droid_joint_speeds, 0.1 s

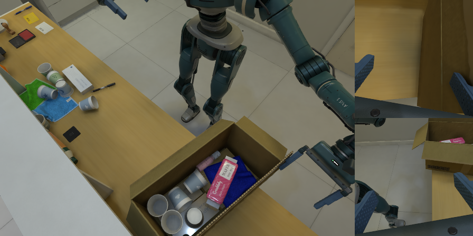R joints 59 33 -27 116 -71 88 -28, 365 -46 510, -14 83 -53, 97 21 8, 110. L joints 7 54 40 72 -108 85 -50, 428 650 307, 68 -17 -71, -25 -97 -1, 110. Torso joints 492. Camera 722 512 907, -32 -37 -87, -69 73 -6

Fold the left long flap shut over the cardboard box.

[0.00, 0.00, 0.00, 0.00, 0.00, 0.00, 0.00, 0.00, 0.03, 0.12, -0.61, 0.49, -0.18, 0.23, 0.69, 0.00, 0.000]
